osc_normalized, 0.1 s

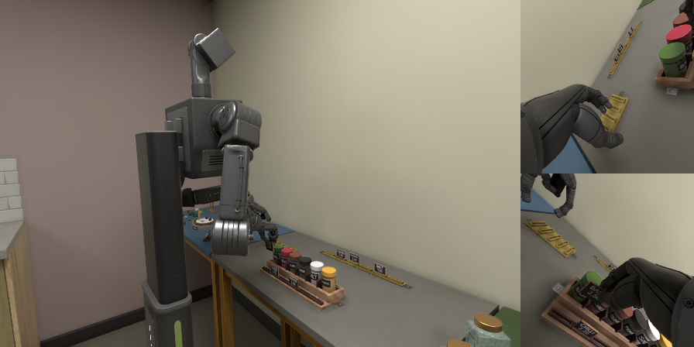R 288 -31 950, 26 0 -97, 97 0 26, 0, tips 12 34 104, 20 43 105, 6 45 105, -8 34 51, -16 29 52. L 372 168 957, 0 0 -100, -87 50 0, 45, tips 13 -10 105, 20 -68 105, 6 -68 106, -9 -34 55, -18 -33 50. Base. Camera -328 -899 1341, 55 83 -11, 83 -56 -3

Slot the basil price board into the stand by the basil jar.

[-0.010, 0.005, -0.066, 0.004, 0.016, 0.000, 0.99, 0.000, 0.000, 0.000, 0.000, 0.000, 0.000, 0.000, 0.000, 0.000, 0.000, 0.000, 0.000, 0.000, 0.000, 0.000, 0.000, 0.000, 0.000, 0.000, 0.000, 0.000, -0.12, 0.000, 0.000, 0.000, 0.000, 0.000, 0.000, 0.000, 0.000, 0.000, 0.000, 0.000, 0.000, 0.000, 0.000, 0.000, 0.000, 0.000, 0.000]
